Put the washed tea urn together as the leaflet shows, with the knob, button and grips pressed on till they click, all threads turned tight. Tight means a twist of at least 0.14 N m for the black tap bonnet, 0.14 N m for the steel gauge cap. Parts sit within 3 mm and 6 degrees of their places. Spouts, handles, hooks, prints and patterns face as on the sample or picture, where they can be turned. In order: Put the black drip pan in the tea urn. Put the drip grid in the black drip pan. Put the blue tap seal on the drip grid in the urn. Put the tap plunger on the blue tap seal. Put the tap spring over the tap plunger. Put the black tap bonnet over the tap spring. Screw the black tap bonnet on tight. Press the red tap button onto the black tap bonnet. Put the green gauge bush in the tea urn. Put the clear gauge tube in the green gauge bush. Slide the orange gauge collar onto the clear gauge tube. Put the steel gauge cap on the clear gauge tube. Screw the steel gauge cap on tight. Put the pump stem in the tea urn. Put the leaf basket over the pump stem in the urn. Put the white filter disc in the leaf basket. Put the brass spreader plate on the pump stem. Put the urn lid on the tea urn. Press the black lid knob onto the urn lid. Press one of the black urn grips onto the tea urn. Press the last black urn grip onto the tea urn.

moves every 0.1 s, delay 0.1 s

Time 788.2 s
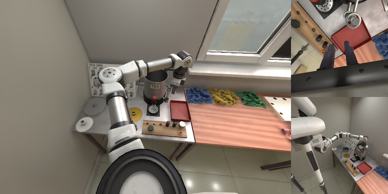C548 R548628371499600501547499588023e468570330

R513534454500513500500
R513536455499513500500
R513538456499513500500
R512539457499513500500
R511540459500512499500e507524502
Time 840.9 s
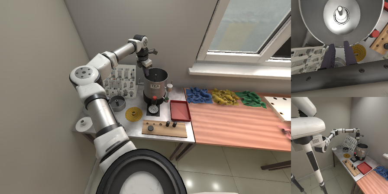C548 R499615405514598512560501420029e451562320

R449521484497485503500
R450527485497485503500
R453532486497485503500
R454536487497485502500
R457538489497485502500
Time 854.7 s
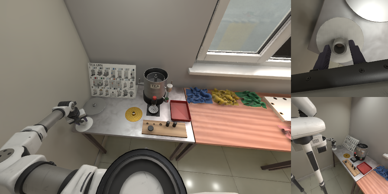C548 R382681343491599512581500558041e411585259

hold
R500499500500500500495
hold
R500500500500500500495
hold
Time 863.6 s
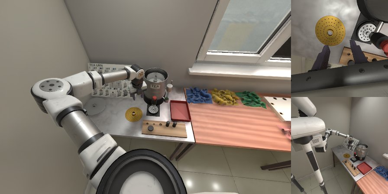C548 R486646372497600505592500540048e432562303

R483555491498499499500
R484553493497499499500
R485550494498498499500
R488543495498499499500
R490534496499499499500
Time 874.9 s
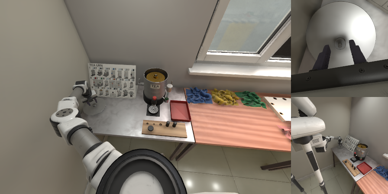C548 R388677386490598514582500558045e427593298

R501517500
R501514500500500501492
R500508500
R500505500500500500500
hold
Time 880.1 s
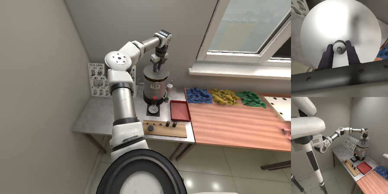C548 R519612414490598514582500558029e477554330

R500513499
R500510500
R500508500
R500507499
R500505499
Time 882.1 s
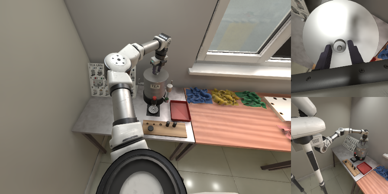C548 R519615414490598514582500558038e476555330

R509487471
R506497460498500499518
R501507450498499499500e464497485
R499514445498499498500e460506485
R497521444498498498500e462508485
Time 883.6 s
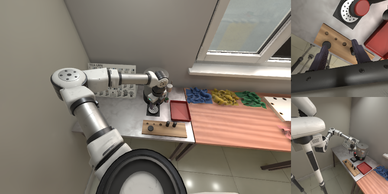C548 R516644353496600505575500566056e441560312

R490546467498497498500
R491544470498497498500
R492540473498497499500
R494534477499498499500
R496526482499499499500
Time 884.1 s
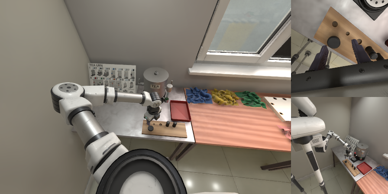C548 R511667337499600501571500570056e435572308

R498515490
R499505496
hold
hold
R500500501
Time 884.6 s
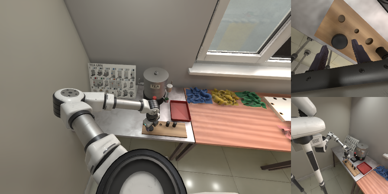C548 R510674332500600500571500571056e433576307

R500505501
R499512501500499500500
R499517501
R500518500
R500514500500500500460
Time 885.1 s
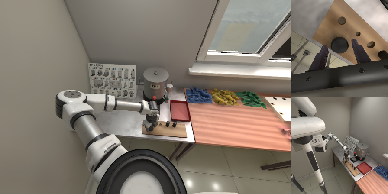C548 R510679333500600500570500571056e434579307

R500508500501500500460
R500503500501500500460
R500500500500500500460
R500500500500500500490
R500500500500500500490
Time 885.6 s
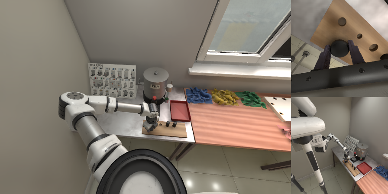C548 R510682333500600501570500571040e434581308

R500500499500500500490
hold
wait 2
R500491500
R500481501
R501471506
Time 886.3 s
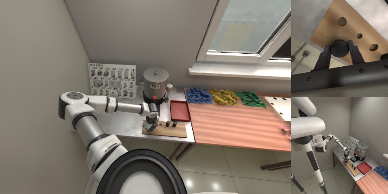C548 R510681333500600501570500571040e434581308

R502465513
R504460519500501500500
R504456524
R505454528
R505452531
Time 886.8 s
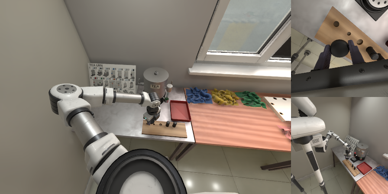C548 R511663340500600501570499571040e434570307

R506452533500501501500
R505452535
R505454536
R505455538501501500500
R505457539
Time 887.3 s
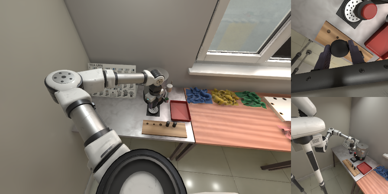C548 R513639356499600501571500570040e440559310

R506458541
R506461543
R506464546
R505468549
R505471551501499500500
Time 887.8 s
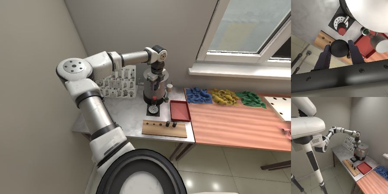C548 R516619377499600501572500570040e450553316

R505476551
R505480551500499500500
R505487549
R504492546500499500500
R503498538
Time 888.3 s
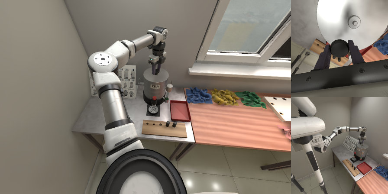C548 R518607402500600500571500571040e469553327

R503502529501499500500
R502504517
hold
hold
hold
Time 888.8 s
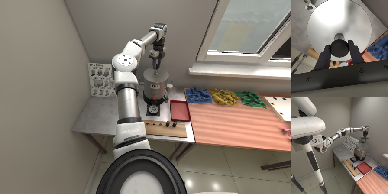C548 R519607414500600501570500571040e482557332

hold
R500505500
R500510499
R499511499
R499509500
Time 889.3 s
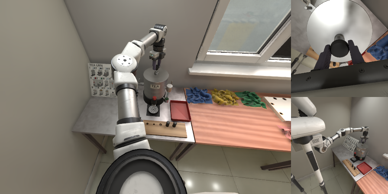C548 R519608414500600501570499571040e482558332

R500506501
R500505500
R501504500
R500505499
R500507500
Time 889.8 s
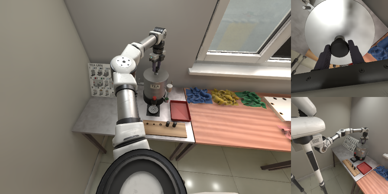C548 R519611414500600501570499571040e481559332

R500507500
hold
R500502500
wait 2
R500506500
R500510500
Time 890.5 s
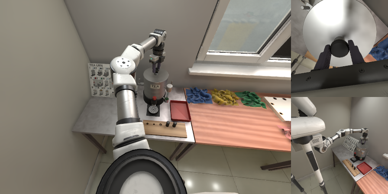C548 R519614414500600501570499571040e480560332

R500513500
R500516500
R500516501
hold
R500512501
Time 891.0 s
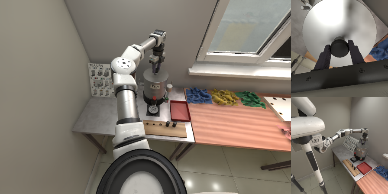C547 R519614414500600502570499571040e481561333

R500507500
R500504500
R500502500
R500501500
hold
hold
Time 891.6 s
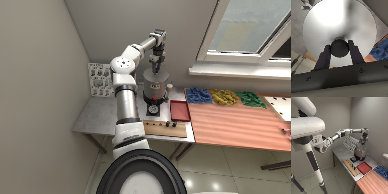C548 R519614414500600501570499571040e480560332

R500501500500500500510
hold
hold
hold
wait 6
R500491501
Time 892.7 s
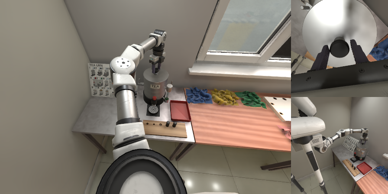C548 R519614414500600501570499571050e480560332

R501483499
R506479494
R512482487500501501500
R516490476500502501500
R517499464500502501488
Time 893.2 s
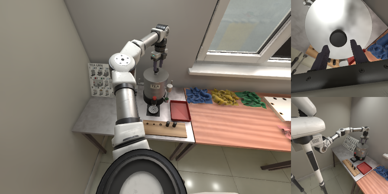C548 R522606411499600501571500571050e480557331

R515510454500501500500
R513518449
R510526448
R508531449e471506489
R507535452
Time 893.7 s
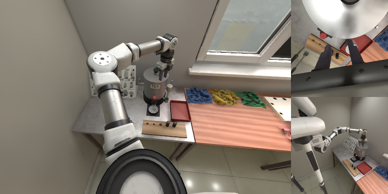C548 R529614388498600502572500570038e466553325

R508537454499499499500
R508540457
R509542459
R509545462
R509546464499499500500
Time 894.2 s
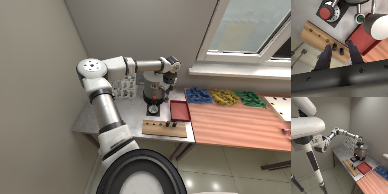C548 R534633366499600502571499570038e457557322

R510547465
R511547466
R511547467
R510546469
R509541472499500499500
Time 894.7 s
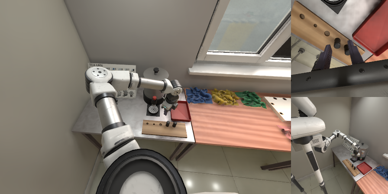C548 R539657349499600501570500571038e458566325

R507534477
R504520486
R502508495
hold
hold
hold
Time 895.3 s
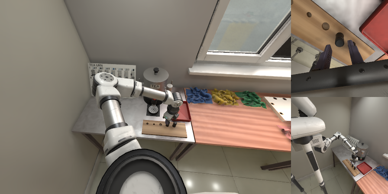C548 R542669341500600500570500571038e461574327

R499510500
R499520500
R500525500
R500522501501500500462
R500514500
R500507500
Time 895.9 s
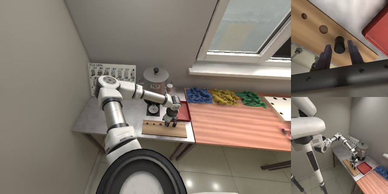C548 R541677341500600501570500571038e462579328

hold
hold
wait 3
R500492500
R498482501
R492472507
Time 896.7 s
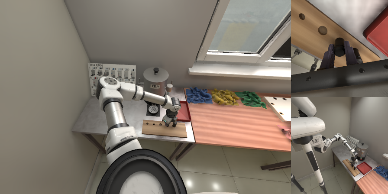C548 R541678341500600501570499571023e462579328

R484467513
R475463519
R470461523
R467461527
R466462529
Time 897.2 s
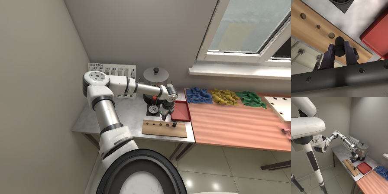C548 R532661348500600501570499571023e453568322

R465464530
R464465531e482487483
R464467533e486491486
R464469535500499500500
R465471537
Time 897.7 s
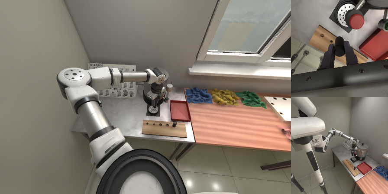C548 R515643363500600501570499571023e443560314

R466473539
R467475541
R467477544500500501500
R469478546
R472480547
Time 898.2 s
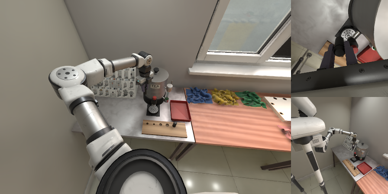C548 R497629383500600500570500572023e443557312

R476483548
R479486548
R486490545
R493494541
R502499533
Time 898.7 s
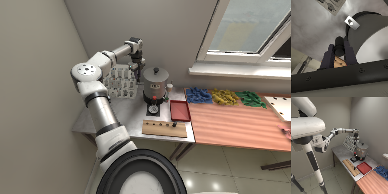C548 R485621406500600500570500572023e454560321

R507502525
R507503514
R504501506
hold
hold
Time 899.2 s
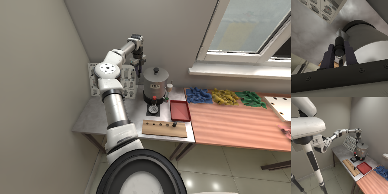C548 R487621416499600500570500572023e466563328

R500501500
hold
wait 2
R500500501
hold
hold
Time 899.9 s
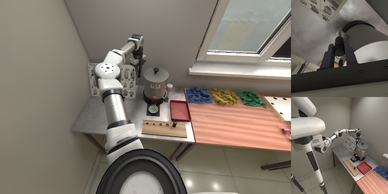C548 R487621416499600501570500572023e466564328

hold
R500506499500501500500
R500510499
R500512500
R501509500
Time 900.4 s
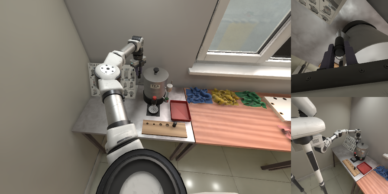C548 R487623416499600501570500571023e466565328

R500506500
R499504500
R499503500
R500504500
R500507500
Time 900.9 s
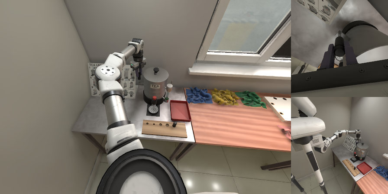C548 R487626416500600501570500571023e466566329

R500509500
R500507500
hold
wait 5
R500499500
hold
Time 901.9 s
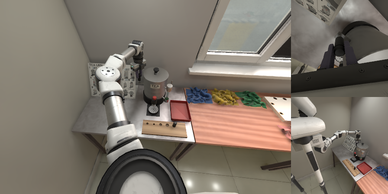C548 R487629416499600501570500571023e465567329

hold
hold
R500507500
R500513500
R500519500
R500518500
